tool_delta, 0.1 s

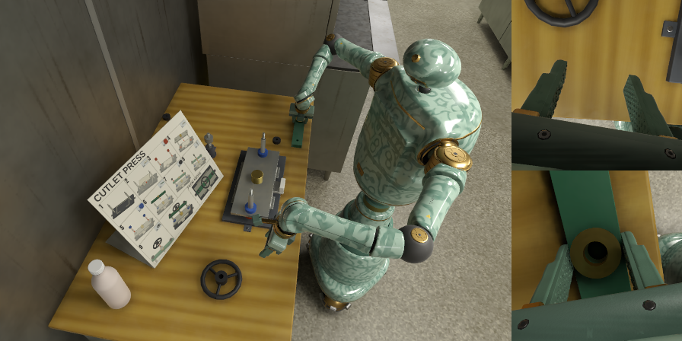R 249 1090 1274, 6 93 37, 99 0 -17, 48. L 60 931 505, -33 94 9, 28 1 96, 58. Base. Camera 2051, 2 76 65, 100 -3 0

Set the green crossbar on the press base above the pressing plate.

R501500498500500500490 L500500500 B500500500
